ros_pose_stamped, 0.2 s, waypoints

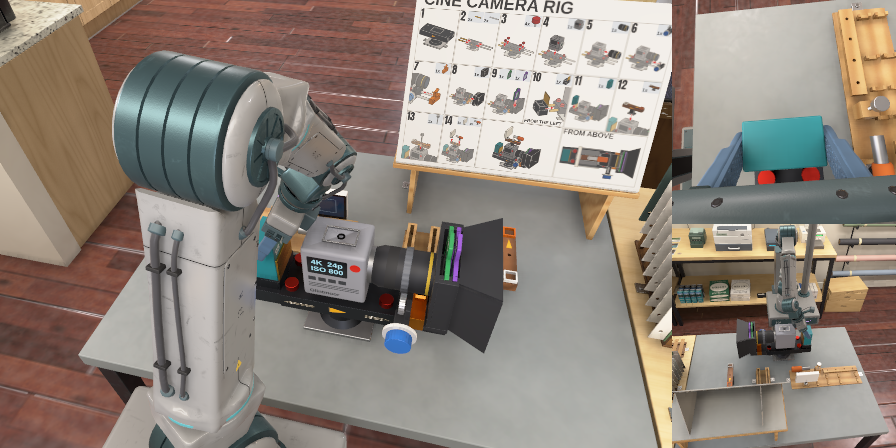R 422 66 186, 1 50 -87, 100 -1 0, 71. Base. Camera -112 -196 795, 68 18 -71, 23 -97 -2
pose: {position: {x: 0.4224, y: 0.0664, z: 0.1860}, orientation: {x: -0.685, y: -0.681, z: -0.184, w: 0.181}}
gripper: {position: 0.0708}
base: {forward: 0.0000, left: 0.0000, turn_left: 0.000}

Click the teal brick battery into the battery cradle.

pose: {position: {x: 0.4219, y: 0.0656, z: 0.1785}, orientation: {x: -0.685, y: -0.681, z: -0.184, w: 0.181}}
gripper: {position: 0.0607}
